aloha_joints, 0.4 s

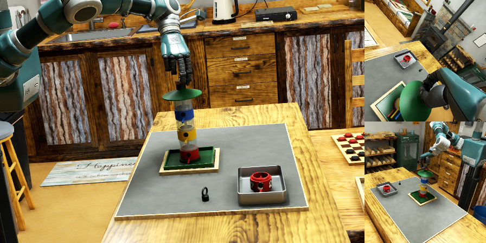R joints 122 6 -120 78 -80 99 -48, 585 -23 269, 0 0 -100, 31 -95 0, 0, tips 26 49 117, 23 57 123, 6 59 123, -10 43 56, -22 42 51. Torso joints 729. Base. Camera 792 -1609 644, -13 95 -30, 99 11 -10
[2.122, 0.103, -2.095, 1.363, -1.404, 1.735, -0.841, 0.00, 0.026, 0.049, 0.117, 0.023, 0.057, 0.123, 0.006, 0.059, 0.123, -0.010, 0.043, 0.056, -0.022, 0.042, 0.051, 0.729, 0.000, 0.000, 0.000]

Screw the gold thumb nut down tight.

[2.140, 0.135, -2.081, 1.446, -1.463, 1.669, -0.920, 0.00, 0.019, 0.065, 0.110, 0.020, 0.042, 0.118, 0.005, 0.045, 0.117, -0.010, 0.043, 0.056, -0.022, 0.042, 0.051, 0.729, 0.000, 0.000, 0.000]
